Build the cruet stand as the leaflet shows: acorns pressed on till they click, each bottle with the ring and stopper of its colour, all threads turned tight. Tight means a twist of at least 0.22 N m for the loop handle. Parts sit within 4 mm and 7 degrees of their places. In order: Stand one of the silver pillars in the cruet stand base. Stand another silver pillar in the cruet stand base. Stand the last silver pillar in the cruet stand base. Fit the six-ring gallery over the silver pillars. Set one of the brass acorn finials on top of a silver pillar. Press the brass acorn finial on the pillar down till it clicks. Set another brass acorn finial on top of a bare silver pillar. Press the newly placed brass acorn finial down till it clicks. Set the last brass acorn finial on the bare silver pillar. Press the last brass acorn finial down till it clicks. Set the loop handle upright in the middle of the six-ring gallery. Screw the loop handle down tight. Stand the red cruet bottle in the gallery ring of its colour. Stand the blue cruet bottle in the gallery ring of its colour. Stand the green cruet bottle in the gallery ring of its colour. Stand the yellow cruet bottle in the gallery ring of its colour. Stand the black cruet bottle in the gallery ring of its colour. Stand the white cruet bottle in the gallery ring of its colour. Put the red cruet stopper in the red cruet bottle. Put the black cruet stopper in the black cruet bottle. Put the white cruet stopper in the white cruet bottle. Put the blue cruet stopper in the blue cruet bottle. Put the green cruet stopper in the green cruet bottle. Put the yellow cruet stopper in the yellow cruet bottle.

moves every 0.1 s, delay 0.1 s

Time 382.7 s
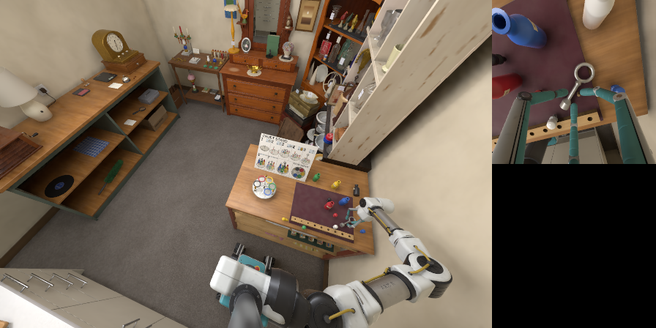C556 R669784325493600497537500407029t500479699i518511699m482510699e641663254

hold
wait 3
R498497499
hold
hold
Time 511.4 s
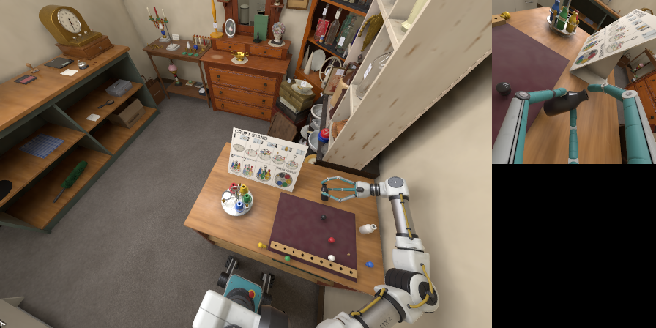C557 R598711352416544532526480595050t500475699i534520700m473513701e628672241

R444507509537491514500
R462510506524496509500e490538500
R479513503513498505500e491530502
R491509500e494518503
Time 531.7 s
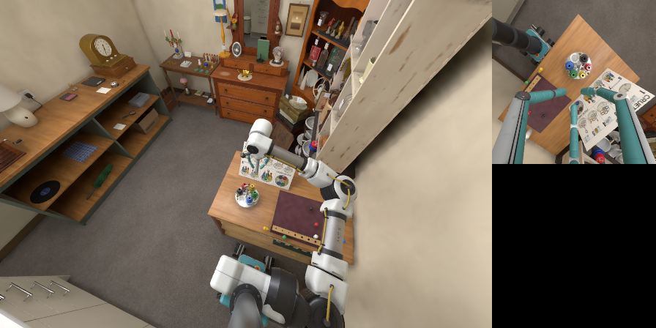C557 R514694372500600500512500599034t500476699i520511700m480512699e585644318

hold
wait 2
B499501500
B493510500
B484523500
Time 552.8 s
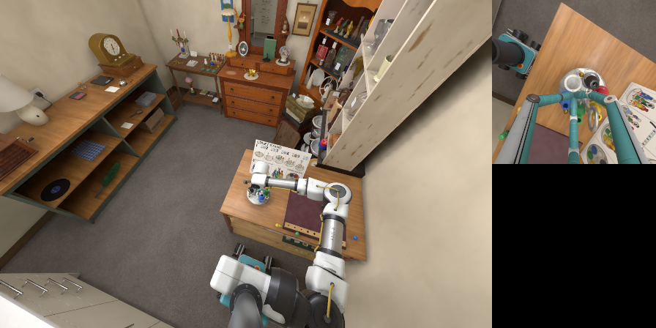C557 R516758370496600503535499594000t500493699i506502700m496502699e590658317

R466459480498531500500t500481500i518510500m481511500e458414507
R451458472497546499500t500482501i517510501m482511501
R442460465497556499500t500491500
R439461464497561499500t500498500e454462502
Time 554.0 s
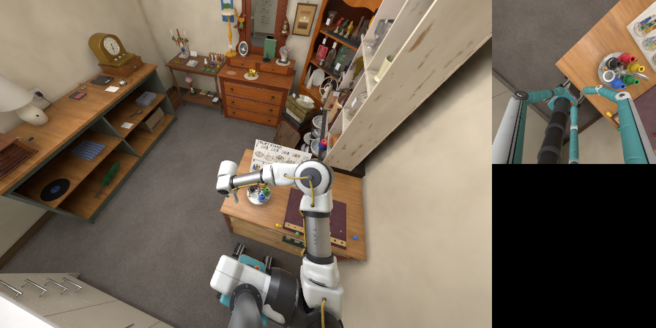C557 R479730348500600500600500497041t500473699i523513700m477514700e548607312

hold
hold
hold
hold
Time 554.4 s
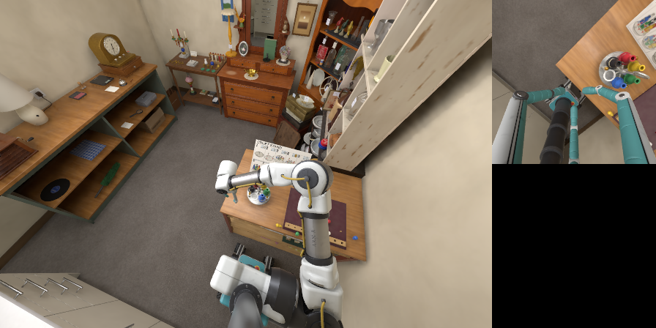C557 R479730348500600500600500497041t500473699i523513700m477514700e547607311

hold
hold
R500499499
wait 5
B499501497
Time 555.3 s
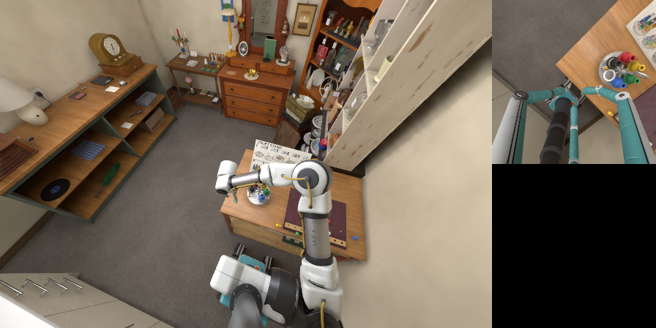C557 R479730348500600500600500497041t500473699i523513700m477514700e548607311

B496506488
B492513474
B488521459
B484528447
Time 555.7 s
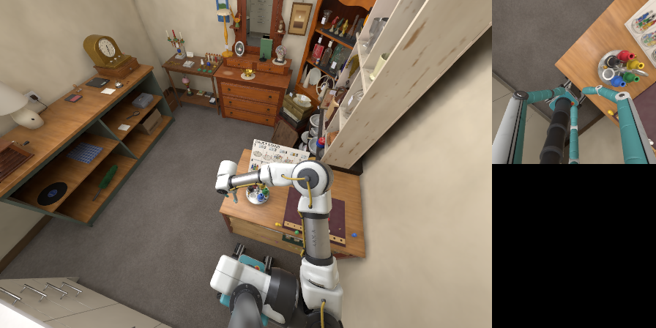C557 R478730348500600500600500497041t500473699i523513700m477514700e544607311

B481533437
B479537429
B478539423
B477540420
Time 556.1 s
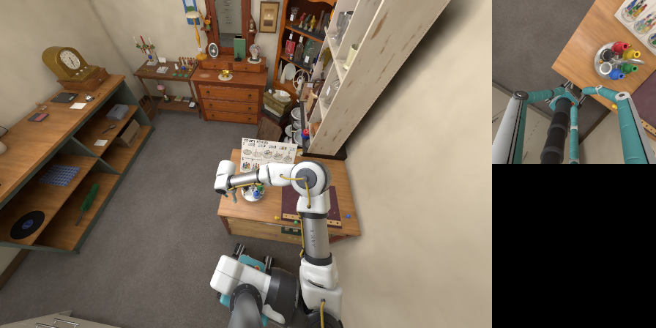C556 R477730348500600500600500497041t500473699i523513700m477514700e544608311

B478539421
B479538424
B480535431
B482531439
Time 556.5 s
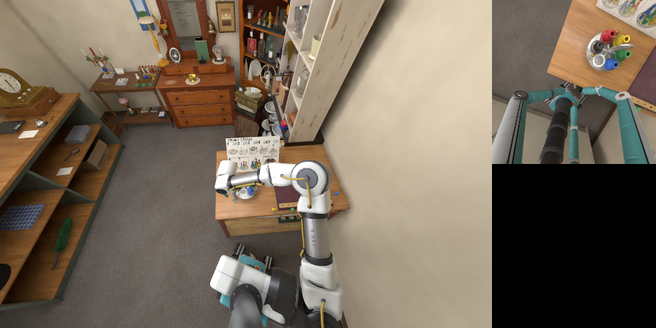C557 R479730348500600500600500497041t500473699i523513700m477514700e547607311

B485525450
B489519462
B493512477
B497505490
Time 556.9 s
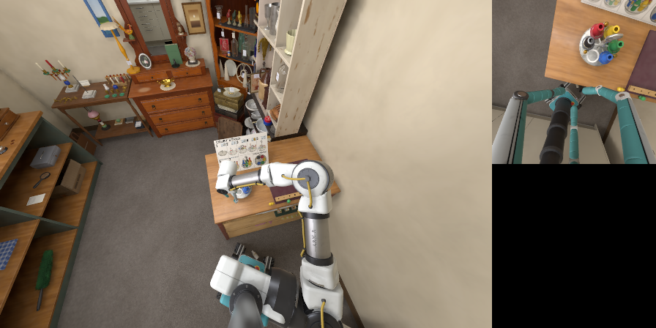C557 R480730348500600500600500497041t500473699i523513700m477514700e549607311

R503499498
hold
hold
hold
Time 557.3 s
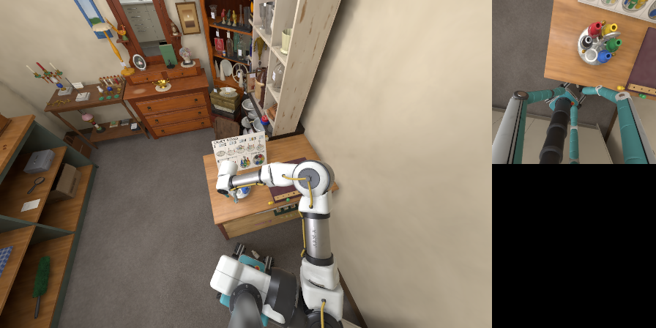C557 R480730347500600500600500497041t500473699i523513700m477514700e548607311

hold
hold
hold
hold
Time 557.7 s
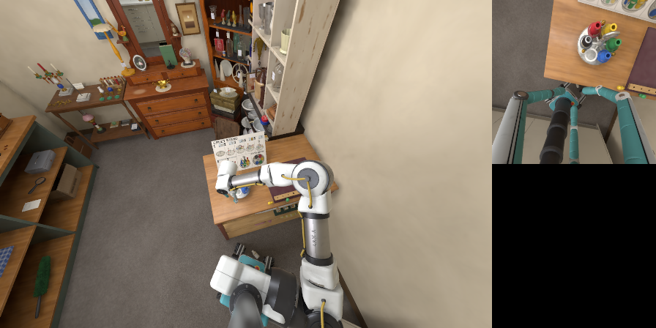C557 R479730347500600500600500497041t500473699i523513700m477514700e547607311

hold
hold
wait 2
B498502496
B491507483
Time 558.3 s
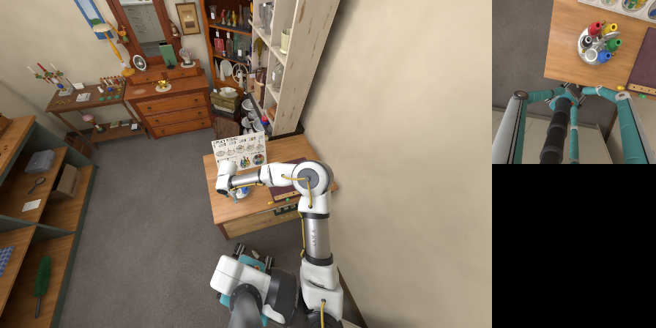C557 R479730347500600500600500497041t500473699i523513700m477514700e547607311

B481515465
B472523448
B467528437
B466530433
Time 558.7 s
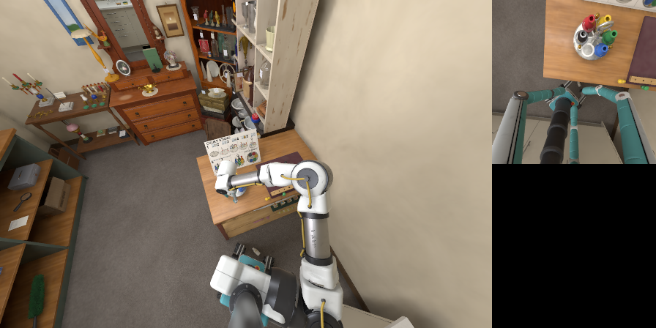C556 R477730348500600500600500497041t500473699i523513700m477514700e544607313

B467528437
B472524446
B479516460
B489508479
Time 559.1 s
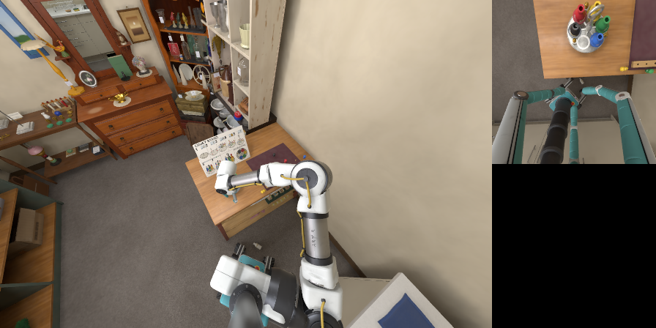C557 R480730348500600500600500497041t500473699i523513700m477514700e550607313

B494505500
B490512520
B479523537
B469534552
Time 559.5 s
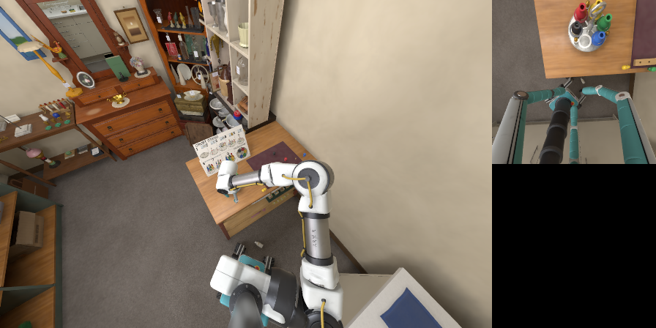C557 R477730347499600500600501497041t500473699i523513700m477514700e543607311

B462542563
B458547569
B456547571
B458542567
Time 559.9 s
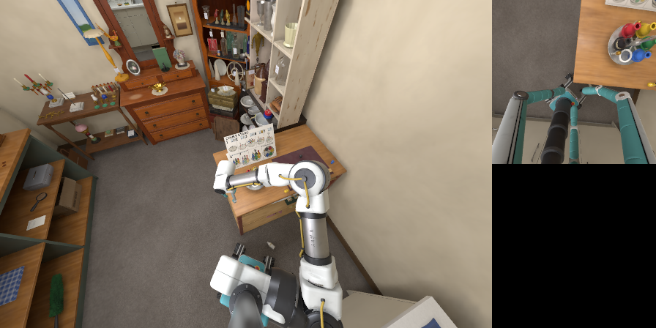C557 R478730347501600500600499497041t500473699i523513700m477514700e551608311

B464535559
B472527546
B482517530
hold
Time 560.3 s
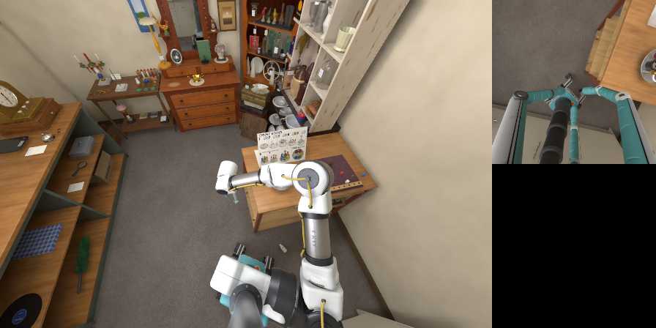C557 R483730347501600500600499497041t500473699i523513700m477514700e554607310

hold
hold
hold
hold
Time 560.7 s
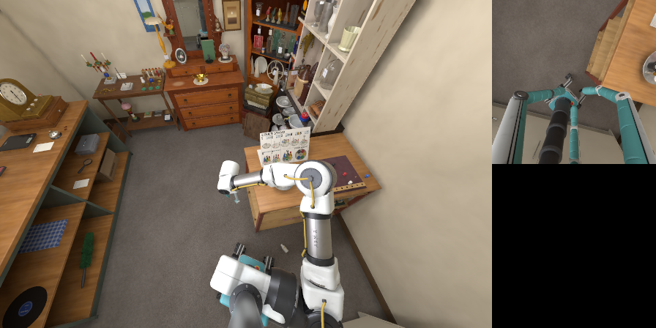C557 R480730347500600500600500497041t500473699i523513700m477514700e548607311

hold
hold
hold
hold
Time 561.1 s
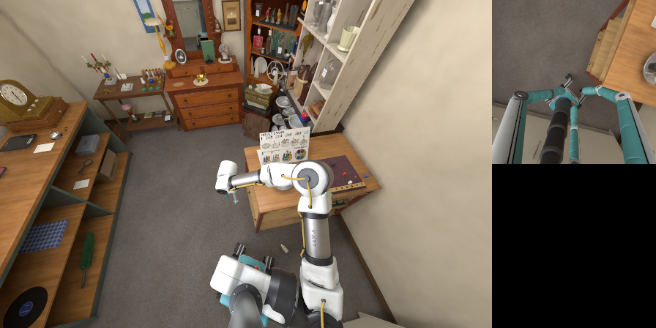C557 R479730347500600500600500497041t500473699i523513700m477514700e548607311

hold
hold
hold
hold
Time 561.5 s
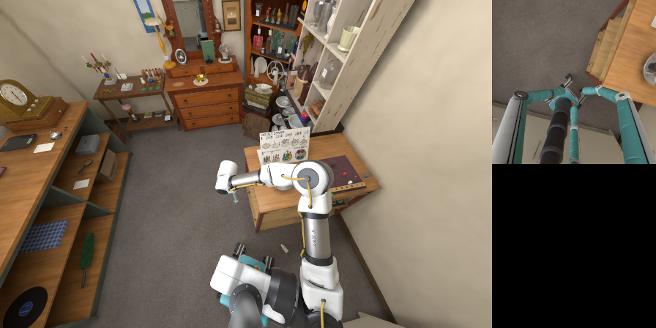C557 R479730347500600500600500497041t500473699i523513700m477514700e548607311

hold
hold
R499499499
R498499499
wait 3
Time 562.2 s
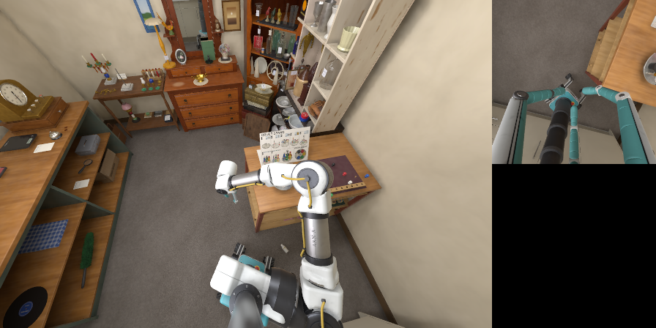C557 R479730347500600500600500497041t500473699i523513700m477514700e547607311

hold
R515502501500497500500t500494501i505503500m495503500
R530505503500495500500t500489501i510506500m490505500
R545507505500492500500t500489500i510506500m490505500
R551508505500491500500
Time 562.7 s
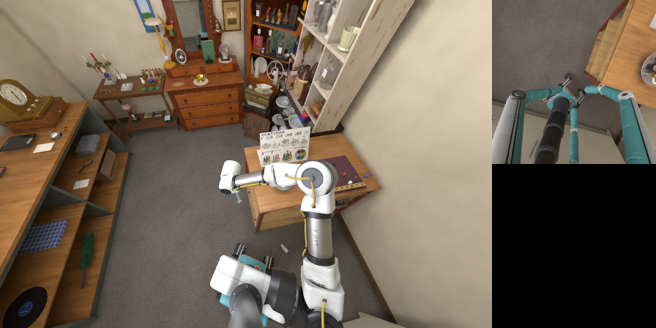C557 R487731349500600500600500502061t500463700i532518700m468518700e554607312

R555509505500490500500e542502497
R556509504500490500500m499501500e543502495
R559510504500489500500e544503493
R561511503500489500500
